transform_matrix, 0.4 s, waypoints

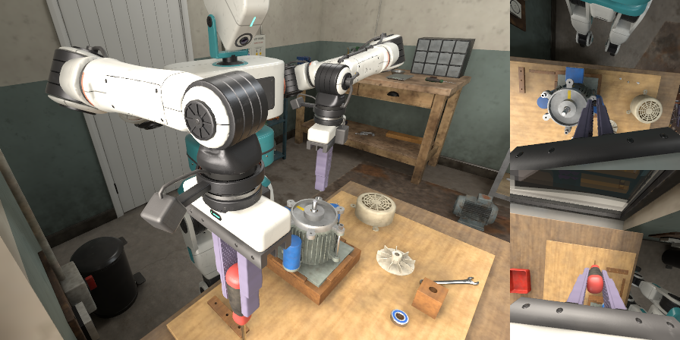R 583 -299 260, 0 0 -100, -98 -18 0, 29. L 394 60 210, 0 0 -100, -41 91 0, 9. Base. Camera 808 -420 597, -73 49 -49, 57 82 -2
right matrix: 0.178 -0.984 -0.001 0.583 -0.984 -0.178 0.003 -0.299 -0.003 0.000 -1.000 0.260; gripper: 0.029
left matrix: -0.912 -0.410 0.001 0.394 -0.410 0.912 0.000 0.060 -0.001 0.000 -1.000 0.210; gripper: 0.009
base: 0.000 0.000 0.000

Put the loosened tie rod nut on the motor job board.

right matrix: 0.178 -0.984 0.000 0.583 -0.984 -0.178 0.003 -0.299 -0.003 0.000 -1.000 0.261; gripper: 0.000
left matrix: -0.580 -0.815 -0.004 0.375 -0.815 0.580 -0.001 0.137 0.003 0.003 -1.000 0.205; gripper: 0.000
